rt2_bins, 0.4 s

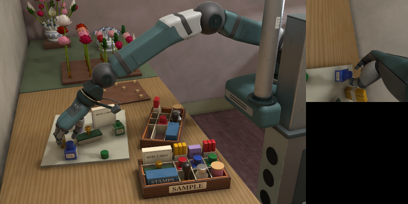R 64 774 84, 36 19 -91, -49 87 -1, 20, tips 15 22 125, 16 71 125, 6 44 74. Base. Camera -868 775 637, 86 -26 -44, -30 -95 -2

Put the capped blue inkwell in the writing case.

0 130 127 115 128 130 127 202 128 128 128 128 128 128 128 128 128 128 128 128
